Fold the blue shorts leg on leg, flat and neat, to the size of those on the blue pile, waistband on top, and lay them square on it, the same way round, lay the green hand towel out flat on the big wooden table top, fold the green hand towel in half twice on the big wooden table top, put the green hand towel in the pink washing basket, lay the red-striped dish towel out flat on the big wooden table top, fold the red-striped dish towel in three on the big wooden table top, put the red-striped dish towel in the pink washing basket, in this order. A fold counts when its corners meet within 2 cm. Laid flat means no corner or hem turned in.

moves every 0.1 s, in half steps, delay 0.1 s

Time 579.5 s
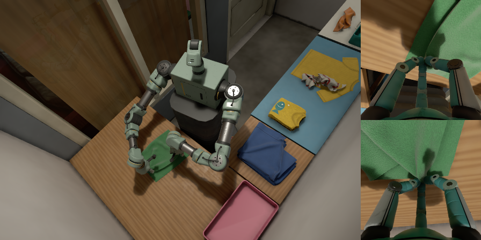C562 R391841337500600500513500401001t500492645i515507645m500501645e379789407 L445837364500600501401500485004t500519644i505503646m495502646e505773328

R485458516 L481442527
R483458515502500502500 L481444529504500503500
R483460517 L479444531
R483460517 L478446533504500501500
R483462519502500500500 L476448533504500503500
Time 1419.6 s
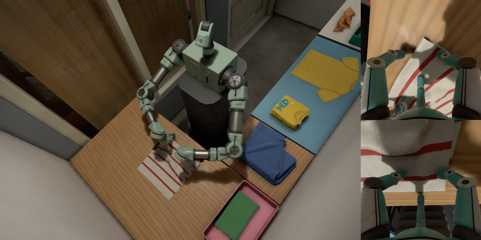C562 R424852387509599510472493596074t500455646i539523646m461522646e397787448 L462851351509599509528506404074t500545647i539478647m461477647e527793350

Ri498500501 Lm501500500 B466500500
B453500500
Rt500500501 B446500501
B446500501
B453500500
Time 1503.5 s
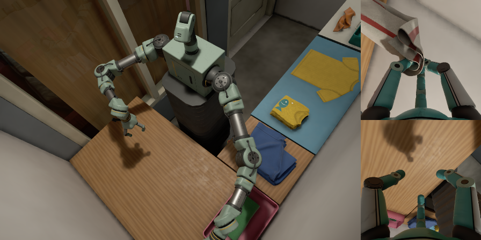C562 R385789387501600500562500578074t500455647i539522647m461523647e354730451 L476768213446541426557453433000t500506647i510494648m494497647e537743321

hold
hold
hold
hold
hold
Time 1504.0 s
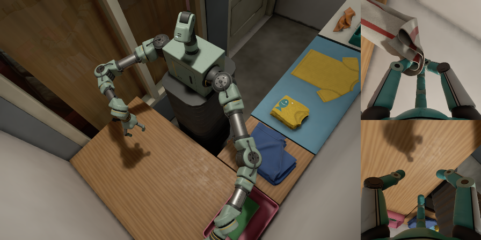C562 R385789387501600500562500578074t500455647i539522647m461523647e354730451 L476768213446541426557453433000t500506647i510494648m494497647e537743321

hold
hold
hold
hold
hold
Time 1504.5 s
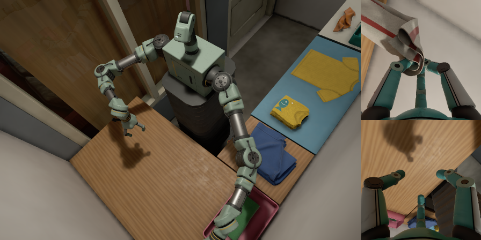C562 R385789387501600500562500578074t500455647i539522647m461523647e354730451 L476768213446541426557453433000t500506647i510494648m494497647e537743321

hold
hold
hold
hold
hold
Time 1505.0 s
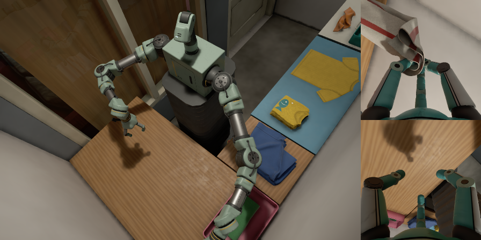C562 R385789387501600500562500578074t500455647i539522647m461523647e354730451 L476768213446541426557453433000t500506647i510494648m494497647e537743321

hold
hold
hold
hold
hold
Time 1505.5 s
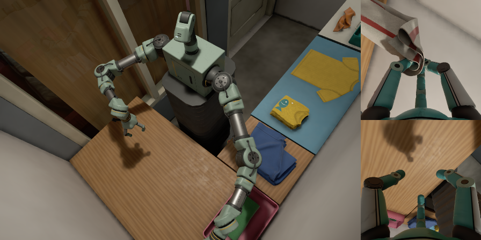C562 R385789387501600500562500578074t500455647i539522647m461523647e354730451 L476768213446541426557453433000t500506647i510494648m494497647e537743321

hold
hold
hold
hold
hold
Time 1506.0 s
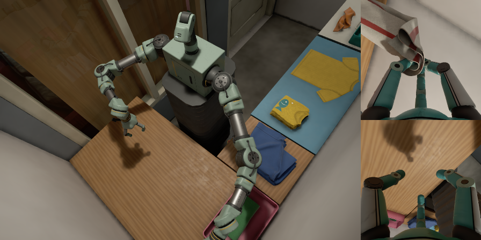C562 R385789387501600500562500578074t500455647i539522647m461523647e354730451 L476768213446541426557453433000t500506647i510494648m494497647e537743321

hold
hold
hold
hold
hold
L499500506502500498500
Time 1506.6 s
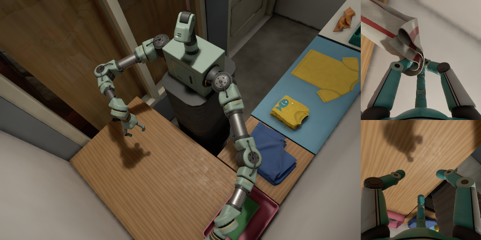C562 R385789387501600500562500578074t500455647i539522647m461523647e354730451 L476768213446541426557453433000t500506647i510494648m494497647e537743321

L499506506
L497516504507500497500
L498524502507500495500
L498530502511502494500
L499536504512502492500
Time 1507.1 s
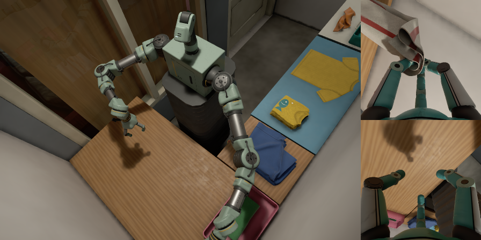C562 R385789387501600500562500578074t500455647i539522647m461523647e354730451 L475772213447546428556455430000t500506647i510494648m494497647e534744321

L501538504512502492500
L501538506512502492500
L505538509509502493500
L506540513
L511540518503502496500
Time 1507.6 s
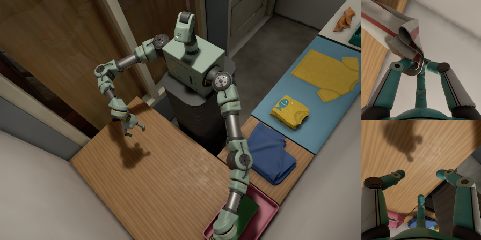C562 R385789387501600500562500578074t500455647i539522647m461523647e354730451 L476782213449554433552458426000t500506647i510494648m494497647e527745320

L513538520503502496500
L516534523
L516532525
L520530528500502500500
L522528528
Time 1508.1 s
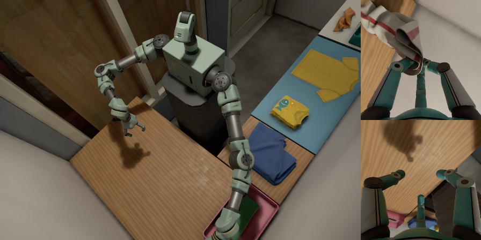C562 R385789387501600500562500578074t500455647i539522647m461523647e354730451 L479791216449556434551458425000t500506647i510494648m494497647e532749322

L523528530
L523528532500502500500
L525526533
L525526533
L525526531500502502500e531508511
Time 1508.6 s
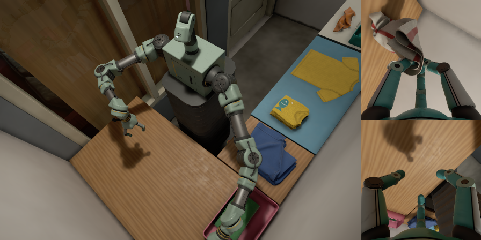C562 R385789387501600500562500578074t500455647i539522647m461523647e354730451 L484798222448556435550458424000t500506647i510494648m494497647e542753325

L523526530e528510515
L523526530498502502500e526512513
L523526532498502502500
L525526531498502502500
L523526530498502502500
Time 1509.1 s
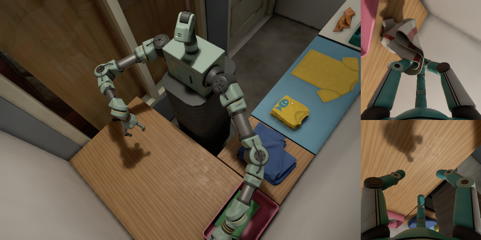C562 R385789387501600500562500578074t500455647i539522647m461523647e354730451 L490805228447554435549458424000t500506647i510494648m494497647e550755329

L523524530498502502500
L525524533
L525522535498502502500
L527520535
L527518533495502503500
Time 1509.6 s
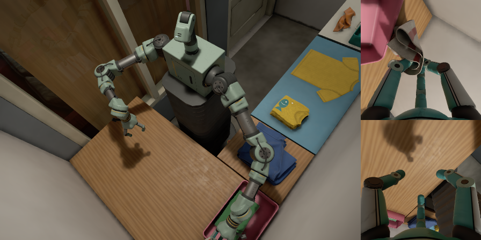C562 R385789387501600500562500578074t500455647i539522647m461523647e354730451 L495811234445553435549457424000t500506647i510494648m494497647e557757333

L527518535
L529518535
L531514536498500502500
L531512536498502502500
L528508537498502502500
